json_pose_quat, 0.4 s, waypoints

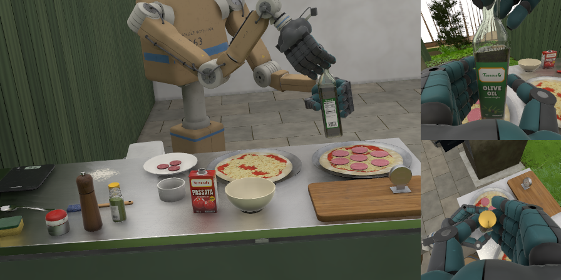R 701 -3 339, 62 24 -75, 33 -95 -3, 17, tips 0 -31 180, 43 12 184, 14 12 184, -14 12 184, -43 12 184. L 713 27 194, 63 -78 0, -77 -62 -12, 58, tips 0 47 180, 43 -38 183, 14 -38 183, -14 -38 183, -43 -38 183. Camera 1755 -1454 741, -71 62 -34, 68 73 -10
{"right": {"position": [0.701, -0.003, 0.339], "rotation": [0.072, -0.923, -0.149, -0.348], "gripper": 0.017, "thumb": [0.000, -0.031, 0.180], "index": [0.043, 0.012, 0.184], "middle": [0.014, 0.012, 0.184], "ring": [-0.014, 0.012, 0.184], "little": [-0.043, 0.012, 0.184]}, "left": {"position": [0.713, 0.027, 0.194], "rotation": [0.265, 0.617, -0.343, 0.657], "gripper": 0.058, "thumb": [0.000, 0.047, 0.180], "index": [0.043, -0.038, 0.183], "middle": [0.014, -0.038, 0.183], "ring": [-0.014, -0.038, 0.183], "little": [-0.043, -0.038, 0.183]}}

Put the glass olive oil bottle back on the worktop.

{"right": {"position": [0.701, -0.002, 0.340], "rotation": [0.077, -0.922, -0.148, -0.349], "gripper": 0.002, "thumb": [0.000, -0.003, 0.169], "index": [0.043, 0.000, 0.179], "middle": [0.014, 0.000, 0.179], "ring": [-0.014, 0.000, 0.179], "little": [-0.043, 0.000, 0.179]}, "left": {"position": [0.713, 0.027, 0.195], "rotation": [0.264, 0.616, -0.343, 0.658], "gripper": 0.074, "thumb": [0.000, 0.056, 0.180], "index": [0.043, -0.049, 0.183], "middle": [0.014, -0.048, 0.183], "ring": [-0.014, -0.048, 0.183], "little": [-0.043, -0.048, 0.183]}}
